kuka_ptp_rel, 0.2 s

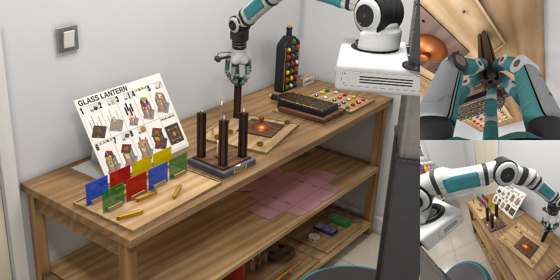R joints 42 77 50 -7 48 66, 586 -504 172, 2 -13 -99, -25 -96 12, 19, tips 0 -19 146, 17 -5 146, 8 15 145, -8 15 145, -17 -5 146. Torso joints 860. Base. Camera 100 2000 988, 22 -89 -39, -97 -24 1

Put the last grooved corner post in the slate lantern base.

GRIP(20.6)
SET_thumb({thumb_x 0.0, thumb_y 8.9, thumb_z -7.5})
SET_index({index_x -9.9, index_y 2.3, index_z -12.2})
SET_middle({middle_x -4.5, middle_y -8.5, middle_z -10.8})
SET_ring({ring_x 3.8, ring_y -7.8, ring_z -10.8})
SET_little({little_x 10.1, little_y 1.6, little_z -12.5})
